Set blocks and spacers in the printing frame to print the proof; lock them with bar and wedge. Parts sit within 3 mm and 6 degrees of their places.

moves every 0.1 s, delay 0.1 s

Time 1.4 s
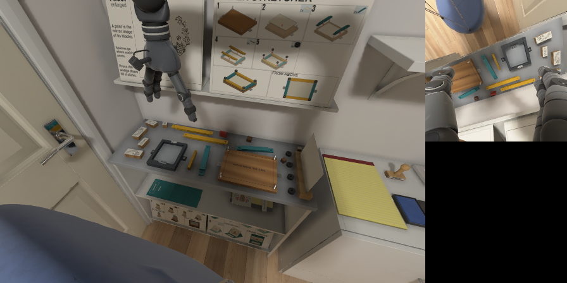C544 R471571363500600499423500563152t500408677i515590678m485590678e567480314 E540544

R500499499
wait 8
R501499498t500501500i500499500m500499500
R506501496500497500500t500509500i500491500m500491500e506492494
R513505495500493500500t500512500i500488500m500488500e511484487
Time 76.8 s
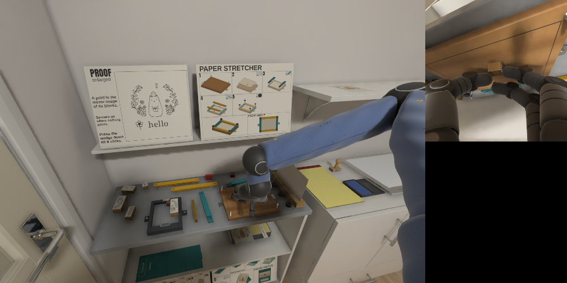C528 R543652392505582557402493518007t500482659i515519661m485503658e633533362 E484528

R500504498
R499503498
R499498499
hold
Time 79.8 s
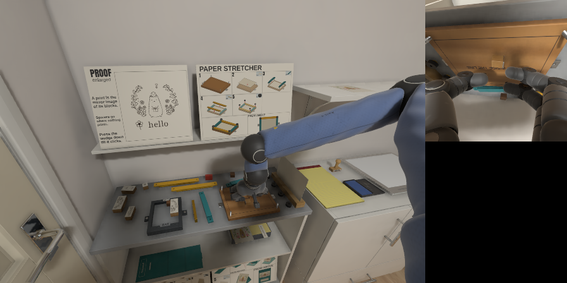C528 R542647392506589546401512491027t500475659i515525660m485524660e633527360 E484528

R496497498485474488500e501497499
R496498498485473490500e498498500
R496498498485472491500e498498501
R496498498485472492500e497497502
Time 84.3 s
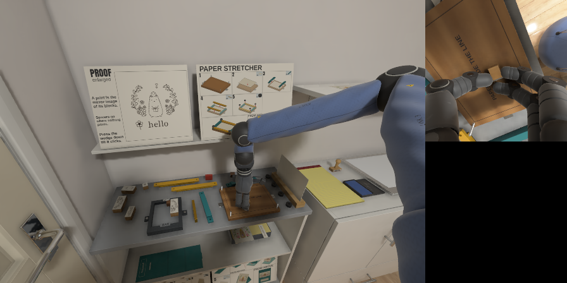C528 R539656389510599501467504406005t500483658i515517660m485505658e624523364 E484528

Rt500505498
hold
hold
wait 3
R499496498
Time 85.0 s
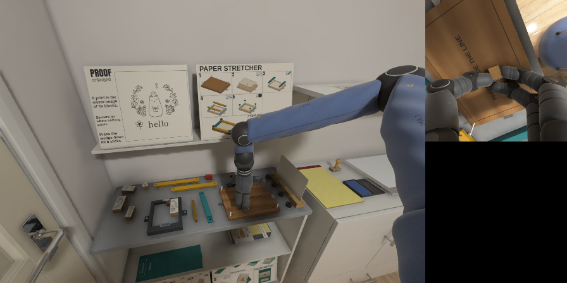C528 R539656389510599501467504406005t500483659i515517660m485504658e624523365 E484528

R499493498
R499490499500500501500
R500489499501500502500
R500490498502502506500
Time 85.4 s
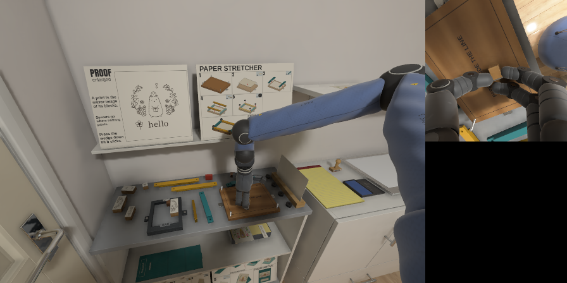C528 R539653389509600501467504406004t500483659i515517660m485504658e625522364 E484528

R500492498503504510500
R501492498504506515500
R500492498505507519500e559522461
R500493497505507522500e561524454
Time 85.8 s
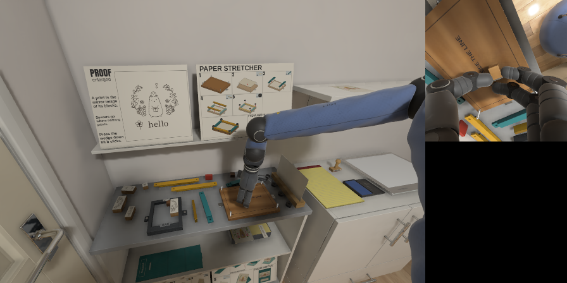C528 R539650389492600506460502408004t500483659i515517660m485504658e639526356 E484528

R500494497505507522500e559530451
R500496498504507523500e557538448
R500497497503507524500
R500497497503507524500i500492496m500499500
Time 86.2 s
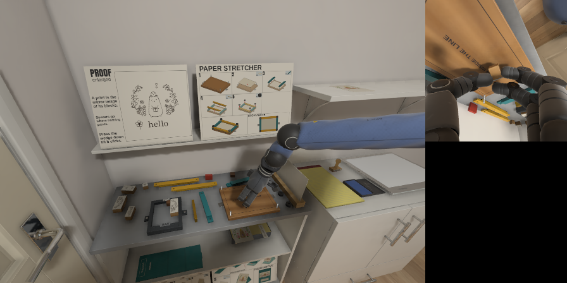C528 R537648389463592514451493413004t500483659i515517660m485504658e662537337 E484528

R500497497503507525500
R500497497502506526500
R500498497502506526500
R500500498502505523500
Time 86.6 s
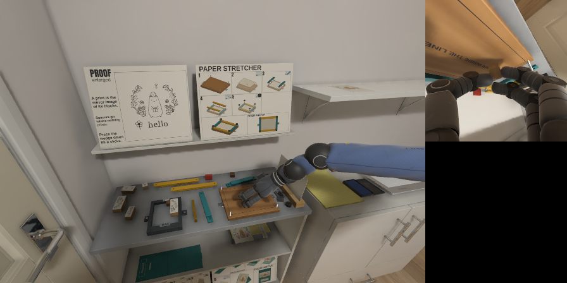C528 R536647388435573521447477418004t500483659i515517660m485503658e679553316 E484528

R500500498501504519500
R500501498500503515500
R500501498501502512500
R500502498501501508500
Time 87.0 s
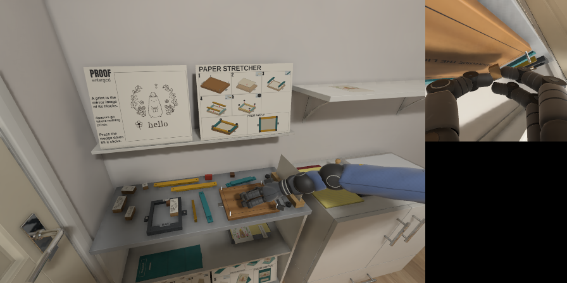C528 R536647388421555526450465421004t500483659i515516660m485503658e685561304 E484528

R500504498500501505500
R499503499
hold
hold
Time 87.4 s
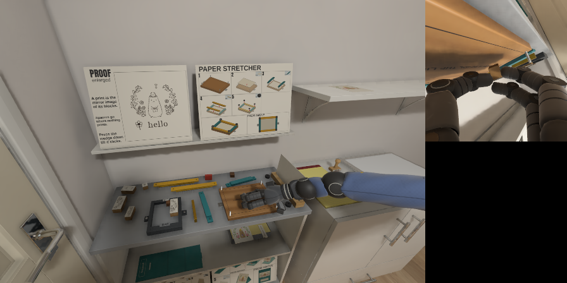C528 R536648388418550527451462421004t500483659i515517660m485503658e686563302 E484528

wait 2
R499501499
R499502499
R500503499
R500502499
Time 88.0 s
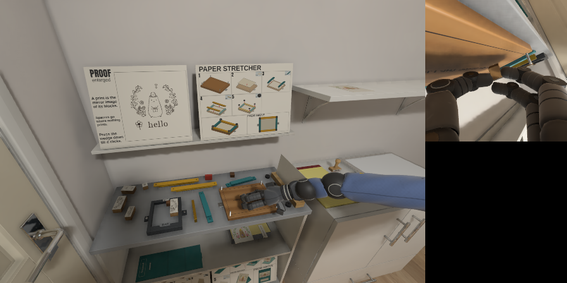C528 R536649388418550527451462421004t500483659i515517660m485503658e686563302 E484528

R499502499
R499502499
R499503499
R499503499
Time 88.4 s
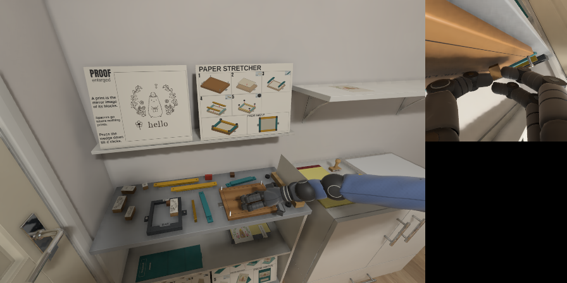C528 R536651388418550527451462421004t500483659i515517660m485503658e686563303 E484528

R499502499
R500498499
hold
hold
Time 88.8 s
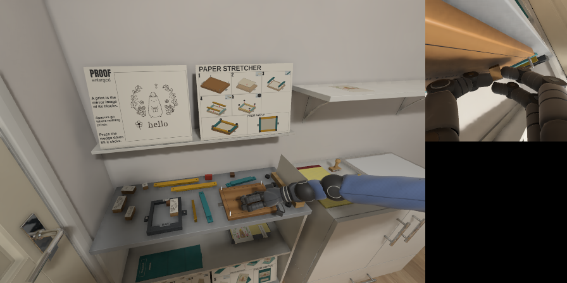C528 R536651388418550527451462421004t500483659i515517660m485503658e685563303 E484528

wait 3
Rt500503498i500494497
Rt500501500i500499500
Rt500499500i500501500m500501500
Rt500497500i500503500m500503500
Rt500496500i500504500m500504500
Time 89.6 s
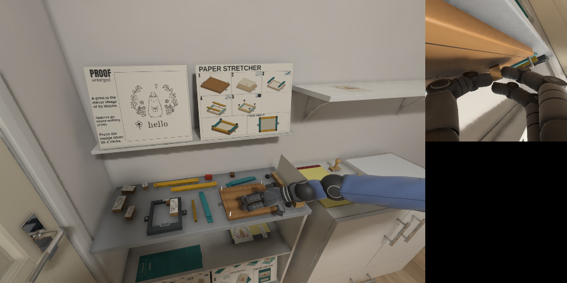C528 R536651388418550527451462421005t500483659i515517661m485503658e685563303 E484528

Rt500495500i500505500m500508501
Rt500495500i500505500m500516502
Ri500502500
Rm500510501
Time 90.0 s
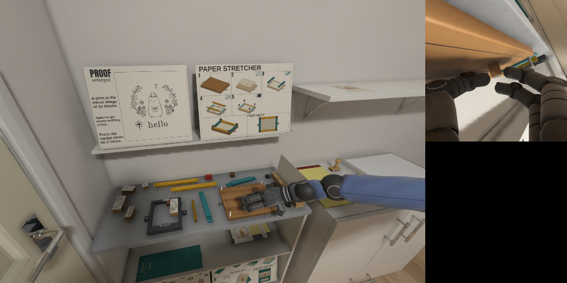C528 R536651388418550527451462421017t500478659i515522661m485511658e685563303 E484528

Rm500505501
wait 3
Rt500501500
hold
hold
R500497499500499496500
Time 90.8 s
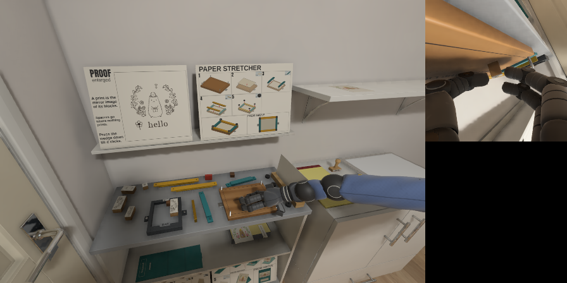C528 R536651388418550527451462421024t500476659i515523661m485522660e685563303 E484528

R500495498500499491500
R498491498499498485500
R498489498497498479500
R498486498496497473500e481481539
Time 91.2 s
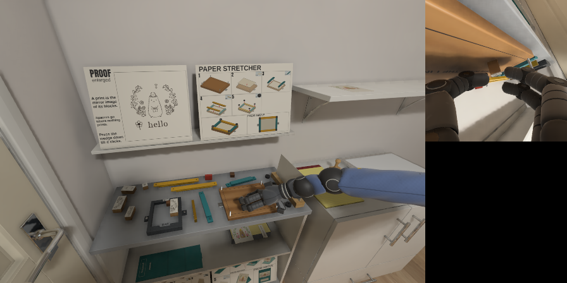C528 R536650387424560525448468421023t500477659i515523661m485522660e684561305 E484528

R498485497496496469500e470475554
R499486498495495470500
R498487498495495472500
R498488498495496474500
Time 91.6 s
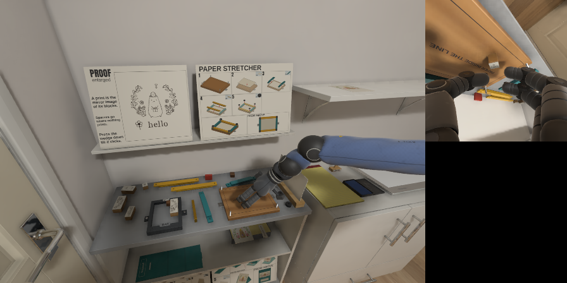C528 R537646386452586518444485419023t500477659i515523661m485522660e674551324 E484528

R498489498495496477500
R499492499496497482500
R499494499497498487500
R499496498498499491500
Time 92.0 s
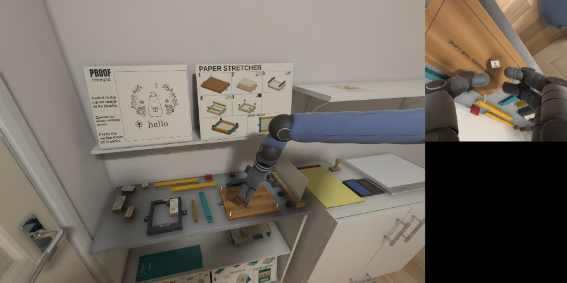C528 R538642386479597511446497416023t500477659i515523661m485522660e656538344 E484528

hold
hold
hold
R499504500
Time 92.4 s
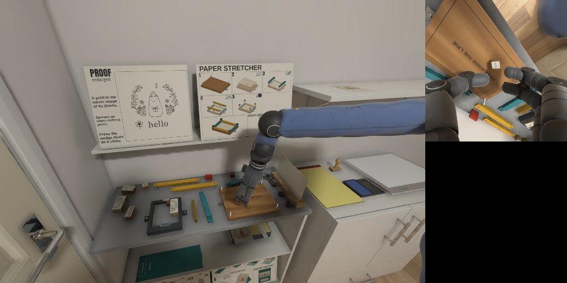C528 R538642386486599509447500415023t500477659i515523661m485522660e650534349 E484528

R499509500
R499513500e499505502
R499515500
R498513500
